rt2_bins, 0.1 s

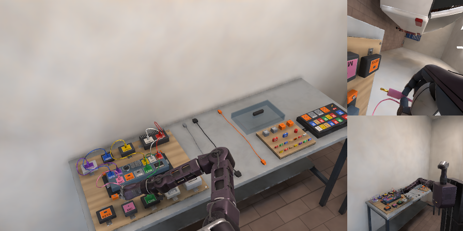R 521 -370 153, 79 -42 -45, 50 86 7, 0, tips 13 30 91, 16 43 91, 5 38 53, -8 36 47, -18 35 43. Base. Camera 28 376 1311, 23 -72 -65, -97 -25 -6

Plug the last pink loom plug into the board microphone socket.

0 128 128 120 128 128 128 255 128 128 128 128 128 128 128 128 128 128 128 128 128 128 128 128 128 128
